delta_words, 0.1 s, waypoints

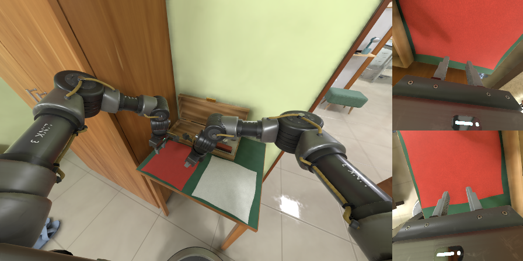R -35 561 395, -36 92 19, 45 -1 89, 40. L -198 560 478, -17 98 10, -45 1 -89, 40. Base. Camera 616, 0 66 75, 100 0 0

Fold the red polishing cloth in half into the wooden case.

R left 1 down 2 near 3 tipaway 0 L left 1 down 3 near 3 tipaway 0 open 1 B500500501
